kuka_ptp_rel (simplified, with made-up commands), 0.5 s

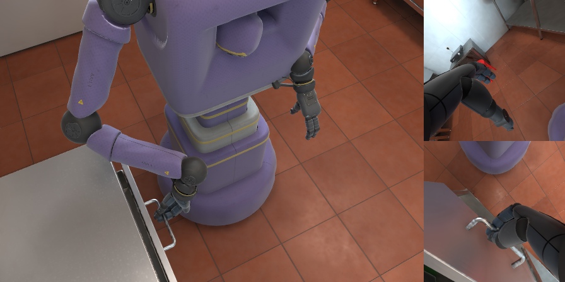R joints 26 41 -55 102 18 -97 -45, 364 -355 58, 10 -88 -46, 0 46 -89, 0, tips 17 38 104, 26 43 105, 7 43 105. L joints -17 27 -36 126 -22 -65 50, 280 165 59, 0 0 -100, -100 0 0, 83, tips 17 11 104, 26 -92 107, 7 -92 107. Torso joints 311. Camera 755 -376 1022, -48 23 -85, 44 90 -1

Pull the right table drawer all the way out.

R: PTP_REL {A1 1.87, A2 -8.14, A3 -2.75, A4 -2.03, A5 -2.96, A6 -5.11, A7 2.64}
L: PTP_REL {A1 0.04, A2 -0.05, A3 -0.03, A4 -0.02, A5 0.00, A6 -0.03, A7 -0.03}
